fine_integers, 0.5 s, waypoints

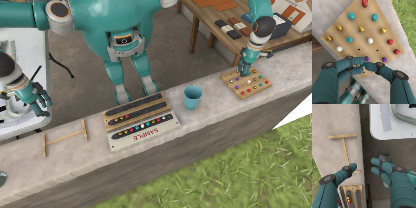R 381 -398 123, -1 1 -100, -100 0 1, 33, tips 0 -25 145, 12 24 146, -12 24 147. L 475 462 59, -1 0 -100, 79 -61 -1, 1, tips 0 11 130, 12 -7 131, -12 -8 131. Base. Camera 901 -101 679, -55 16 -82, 36 93 -5
38068,-39758,12251,-22147,22218,213,3260,0,-2539,14509,1151,2425,14631,-1152,2437,14660,47474,46227,5876,-28161,-13858,102,139,0,1059,12974,1152,-746,13107,-1151,-834,13137,0,0,0

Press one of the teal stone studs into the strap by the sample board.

38072,-39765,12242,-22147,22216,216,3276,0,-2617,14512,1152,2355,14640,-1151,2448,14654,47279,26855,11774,-27617,-14831,80,0,0,821,12861,1151,-605,13000,-1152,-571,13004,6,0,0
